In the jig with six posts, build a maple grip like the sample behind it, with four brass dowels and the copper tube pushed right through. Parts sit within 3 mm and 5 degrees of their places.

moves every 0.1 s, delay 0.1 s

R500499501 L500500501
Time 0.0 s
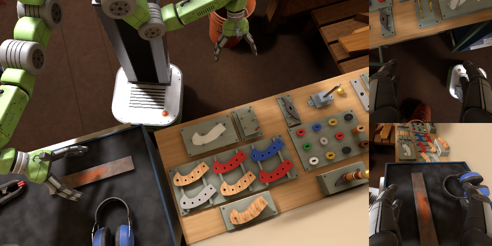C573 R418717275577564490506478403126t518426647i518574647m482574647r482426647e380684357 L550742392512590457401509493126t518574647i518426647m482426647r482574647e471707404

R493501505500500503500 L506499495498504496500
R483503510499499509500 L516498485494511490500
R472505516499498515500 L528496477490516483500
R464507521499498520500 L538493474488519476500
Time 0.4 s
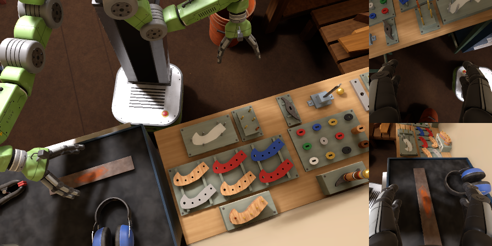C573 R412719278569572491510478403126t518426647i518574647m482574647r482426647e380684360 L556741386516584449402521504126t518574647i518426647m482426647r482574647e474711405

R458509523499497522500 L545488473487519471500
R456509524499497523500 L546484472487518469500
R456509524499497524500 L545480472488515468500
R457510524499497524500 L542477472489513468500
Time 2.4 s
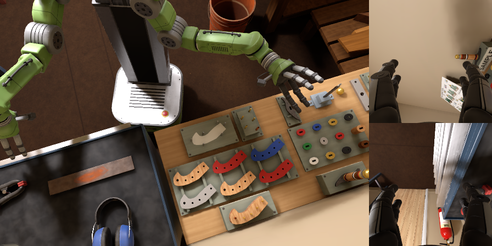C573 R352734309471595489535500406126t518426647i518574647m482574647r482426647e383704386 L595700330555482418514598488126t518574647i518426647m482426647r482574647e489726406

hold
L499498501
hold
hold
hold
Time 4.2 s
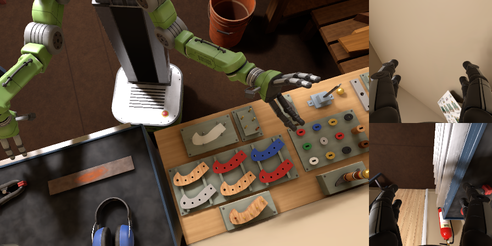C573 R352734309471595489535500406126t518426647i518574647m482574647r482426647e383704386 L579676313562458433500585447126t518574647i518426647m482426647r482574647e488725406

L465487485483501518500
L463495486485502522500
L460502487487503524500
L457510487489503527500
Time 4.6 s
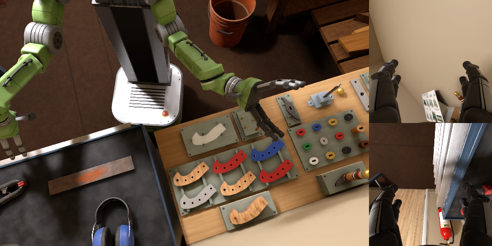C573 R351734309471595489535500406126t518426647i518574647m482574647r482426647e383704386 L562672306573466441474565429126t518574647i518426647m482426647r482574647e486723408

L453517488492504528500
L448524489495506530500e500497502
L443530491499507530500e501498503
L439533493502508530500e501498501
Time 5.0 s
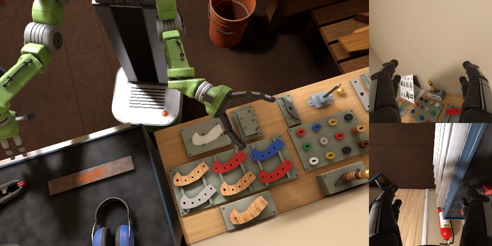C573 R351734309471595489535500406126t518426647i518574647m482574647r482426647e383704386 L541682301578493438446543428126t518574647i518426647m482426647r482574647e487722409

L436534496504509529500e501497501
L433535501506510529500
L433534505508510527500
L435531510510510524500
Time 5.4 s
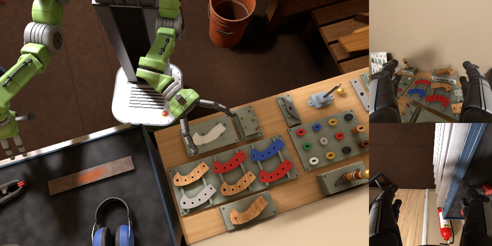C573 R351734309471595489535500406126t518426647i518574647m482574647r482426647e383704386 L513697301565527429424522439126t518574647i518426647m482426647r482574647e487720410

L437529513511510522500
L442525516510510520500e501498500
L449521517510509517500e501499499
L456517517509508514500e500498499
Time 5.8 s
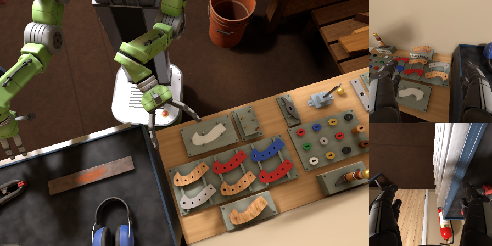C573 R351734309471595489535500406126t518426647i518574647m482574647r482426647e383704386 L491708306547550427413509451126t518574647i518426647m482426647r482574647e488719411

L464512516508506511500e500498498
L474510514506505508500
L483506509504503506500
L492503505
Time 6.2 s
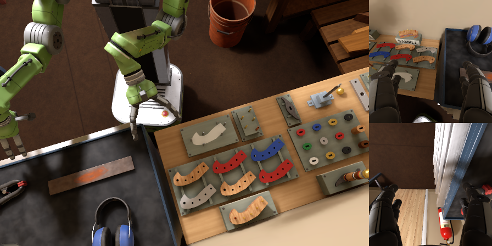C573 R351734309471595489535500406126t518426647i518574647m482574647r482426647e383704386 L476713312533563429409501459126t518574647i518426647m482426647r482574647e489718410

L498500502501501501500
hold
hold
hold
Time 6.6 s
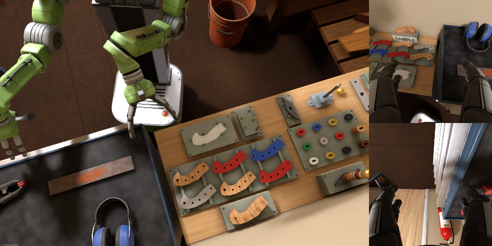C573 R351734309471595489535500406126t518426647i518574647m482574647r482426647e383704386 L475714313531564430408500460126t518574647i518426647m482426647r482574647e489718410

hold
hold
L502500502
hold
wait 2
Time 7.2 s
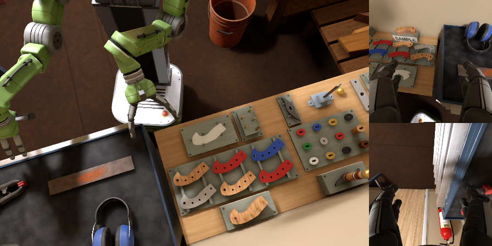C573 R351734309471595489535500406126t518426647i518574647m482574647r482426647e383704386 L475714313531564430408500460126t518574647i518426647m482426647r482574647e489718411

Rt500504500i500496500m500497500r500503500
Rt500513504m500495501r500515504
Rt500536508m500495501r500524506
Rt500538506i500499500m500494501r500524505
Rt500534502m500494500r500524503
Rt500520498m500494500r500524500
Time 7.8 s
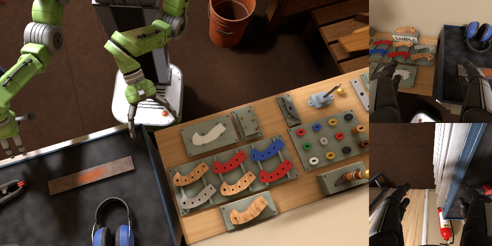C573 R351734309471595489535500406089t518464654i518569647m482566648r482451652e383704386 L475714313531564430408500460126t518574647i518426647m482426647r482574647e489718411

Rt500513497m500494500r500524499
Rt500510496m500493500r500524497
Rt500510494m500493499r500519495
Rm500494499r500513496
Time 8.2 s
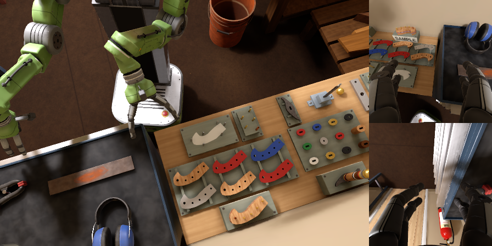C573 R351734309471595489535500406070t518483650i518569647m482558648r482480651e383704386 L475714313531564430408500460126t518574647i518426647m482426647r482574647e489718411

Rm500496499r500507497
hold
Rr500502499
hold
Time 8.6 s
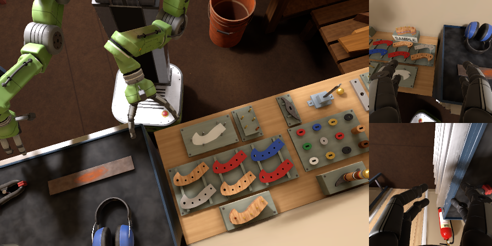C573 R351734309471595489535500406065t518488646i518569647m482553647r482490647e383704386 L475714313531564430408500460126t518574647i518426647m482426647r482574647e489718411

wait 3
Lt500496500i500504500m500504500r500496500
Lt500487503i500515504m500517504r500483504
Lt500486504i500516504m500524506r500476506
Lt500486502i500515502m500524504r500476504
Lt500490501i500511501m500524502r500476502
Lt500492500i500509500m500522500r500478500
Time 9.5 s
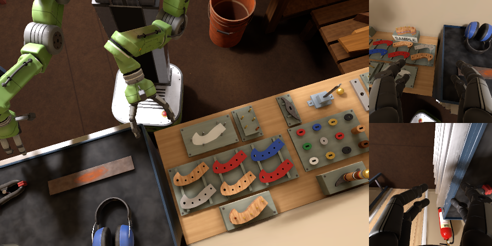C573 R351734309471595489535500406065t518488646i518569647m482553647r482490647e383704386 L475714313531564430408500460101t518559650i518442650m482448652r482552652e489718411

Lt500491499i500509499m500518498r500482498
Lt500490498i500508499m500513498r500487498
Lt500488497i500507498m500510497r500490497
Li500507498m500508497r500492497
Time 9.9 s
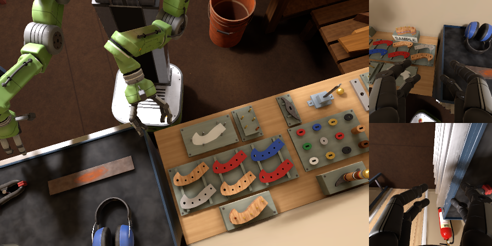C573 R351734309471595489535500406065t518488646i518569647m482553647r482490647e383704386 L475714313531564430408500460074t518544649i518455649m482473650r482527650e489718411

Li500507498m500506497r500494497
hold
Li500502499
B501504502
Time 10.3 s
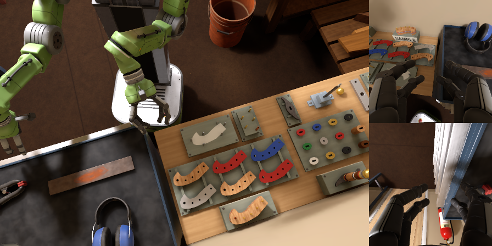C573 R351734309471595489535500406065t518488646i518569647m482553647r482490647e383704386 L475714313531564430408500460060t518538647i518462647m482480647r482520647e489718411

B502512506
R502499501 B503522512
B504532516
B505540521
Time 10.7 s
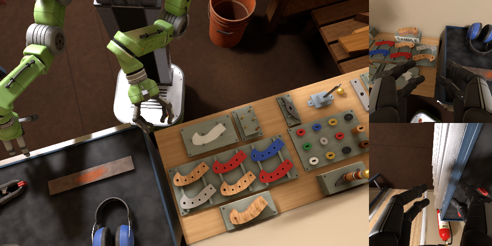C573 R356734307472595489537500407065t518488646i518569647m482553647r482490647e388704384 L480714313532564430409501459060t518538647i518462647m482480647r482520647e493718411

L505500500500500501500 B505547524
B506554528
B506559530
B507563533
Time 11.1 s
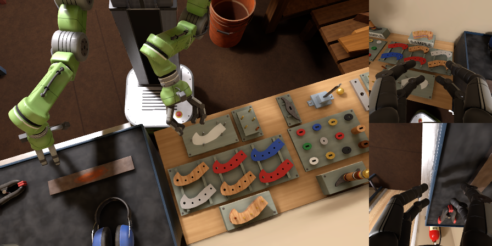C573 R385734298472595487543500410065t518488646i518569647m482553647r482490647e410704378 L508714312536564433412500453060t518538647i518462647m482480647r482520647e513718411

B507566534
B508570536
B507570536
B507569536
